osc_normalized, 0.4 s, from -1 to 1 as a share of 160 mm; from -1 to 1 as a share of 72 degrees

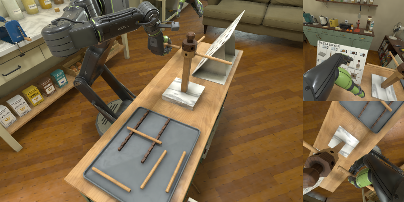R 416 -182 1077, 24 87 -42, -11 -41 -91, 8, tips 15 31 125, 24 54 126, 6 54 126, -10 43 57, -22 41 52. L 465 53 1141, 21 -62 -76, -95 -31 -1, 96, tips 15 12 123, 21 -106 124, 4 -106 125, -13 -107 122, -28 -104 102. Base. Camera 589 -935 1486, -24 67 -70, 95 30 -3

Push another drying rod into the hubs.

[0.014, -0.009, -0.002, -0.001, 0.007, 0.007, 1.00, 0.000, 0.000, 0.000, 0.000, 0.000, 0.000, 0.000, 0.000, 0.000, 0.000, 0.000, 0.000, 0.000, 0.000, 0.000, 0.000, 0.000, 0.000, 0.000, 0.000, 0.000, -1.00, 0.000, 0.000, 0.000, 0.000, 0.000, 0.000, 0.000, 0.000, 0.000, 0.000, 0.000, 0.000, 0.000, 0.000, 0.000, 0.000, 0.000, 0.000]
